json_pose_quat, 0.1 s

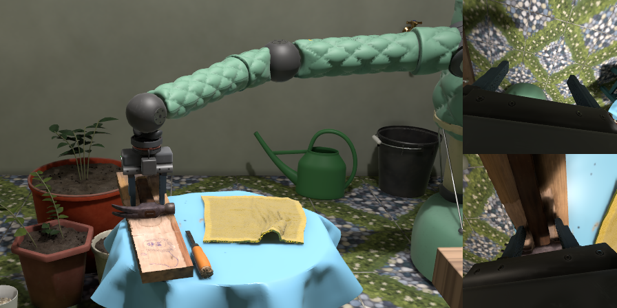R 450 -1134 462, 0 0 -100, -18 98 0, 55. L 763 -13 650, 0 0 -100, 0 -100 0, 110. Camera 1724 -1057 1016, -94 8 -33, 8 100 3
{"right": {"position": [0.450, -1.134, 0.462], "rotation": [0.001, 0.088, -0.996, 0.000], "gripper": 0.055}, "left": {"position": [0.763, -0.013, 0.650], "rotation": [0.001, -1.000, 0.000, 0.001], "gripper": 0.110}}

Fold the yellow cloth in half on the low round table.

{"right": {"position": [0.450, -1.134, 0.468]}, "left": {"position": [0.762, -0.013, 0.650]}}
